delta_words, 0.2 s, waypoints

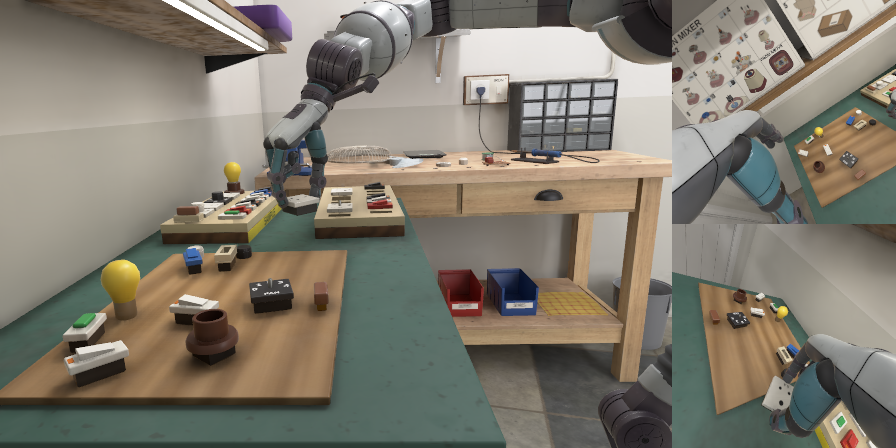R -75 153 839, 1 100 2, -78 2 -62, 31, tips 21 22 153, 22 91 155, 9 55 79. L 5 -151 420, 0 100 0, 100 0 -7, 119, tips 22 14 152, 30 -130 154, 6 -130 154. Base. Camera 261, -1 24 97, 100 4 0

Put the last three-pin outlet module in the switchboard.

R right 6 away 20 tipnear 1 ccw 12 close 15t501514498i502486497m500500500 L near 1 tipaway 0
